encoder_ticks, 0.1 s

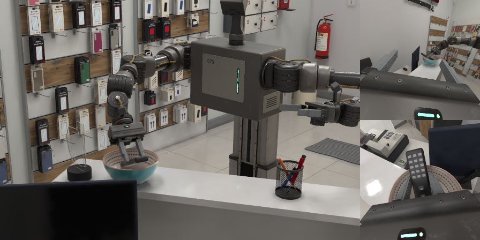R joints 93 -6 -97 39 -37 22 -99, 742 138 1193, 31 72 -62, 92 -39 0, 43. L joints 88 122 -102 131 16 24 -104, 376 473 1346, 85 -51 13, -49 -86 -15, 110. Torso joints 874. Camera 1859 1368 1875, -70 -65 -32, -68 73 0
3107,1980,949,2489,1629,2297,927,43,3044,3439,891,3538,2234,2323,863,110,874

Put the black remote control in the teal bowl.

3094,1985,947,2496,1637,2289,922,34,3044,3439,891,3539,2234,2322,863,110,874
